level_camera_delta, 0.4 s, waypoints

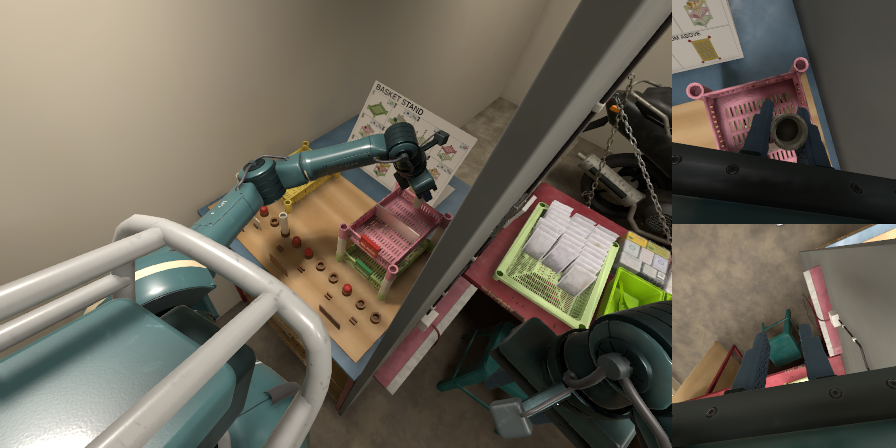R 232 425 54, 0 100 0, -59 0 81, 32. L 254 599 530, 49 86 14, 29 -1 -96, 23. Base. Camera 897, 4 82 58, 100 -5 0

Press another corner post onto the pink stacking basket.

R500500500500500500500 L572528494499486500477 B500500500
